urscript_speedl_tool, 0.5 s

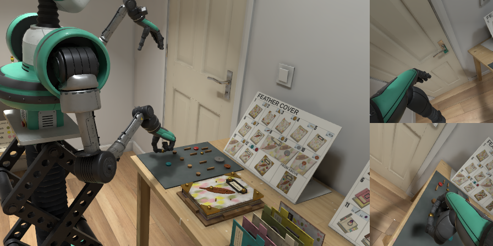R -48 639 1225, -2 100 0, 87 2 48, 1, tips 18 34 106, 19 57 108, 7 43 68, -9 40 61, -20 39 55. L -141 268 1569, 0 100 0, -81 0 -58, 96, tips 15 12 123, 21 -106 124, 4 -106 125, -13 -107 122, -28 -104 102. Base. Camera 651, 2 38 93, 100 -7 0

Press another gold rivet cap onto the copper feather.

speedl(in_tool([-0.158, 0.028, -0.099, 0.00, 0.00, 0.00]), a=5) # right
rq_move(255) # right
set_thumb([0.000, 0.000, 0.000]) # right
set_index([0.000, 0.000, 0.000]) # right
set_middle([0.000, 0.000, -0.006]) # right
set_ring([0.000, 0.002, -0.005]) # right
set_little([-0.001, 0.002, -0.004]) # right
speedl(in_tool([0.000, 0.000, 0.000, 0.00, 0.00, 0.00]), a=5) # left
rq_move(0) # left
set_thumb([0.000, 0.000, 0.000]) # left
set_index([0.000, 0.000, 0.000]) # left
set_middle([0.000, 0.000, 0.000]) # left
set_ring([0.000, 0.000, 0.000]) # left
set_little([0.000, 0.000, 0.000]) # left
set_base([0.000, 0.000, 0.000])
